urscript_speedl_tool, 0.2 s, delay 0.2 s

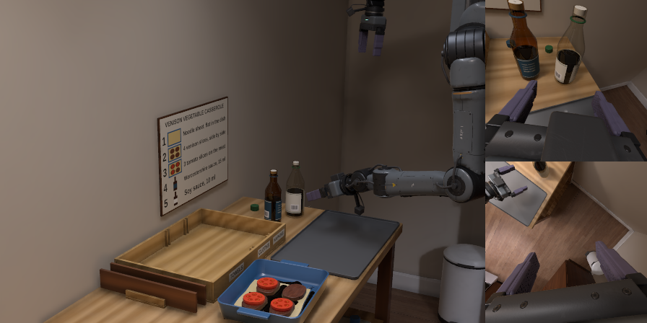R 453 225 2268, -7 100 0, -32 -3 95, 94. L 267 674 2000, -55 45 70, 79 0 62, 94. Base. Camera 790, 0 27 96, 100 0 0

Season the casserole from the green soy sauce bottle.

speedl(in_tool([0.000, 0.000, 0.000, 0.00, 0.00, 0.00]), a=5) # right
rq_move(0) # right
speedl(in_tool([0.000, 0.000, 0.000, 0.00, 0.00, 0.00]), a=5) # left
rq_move(1) # left
set_base([0.000, 0.000, 0.00])
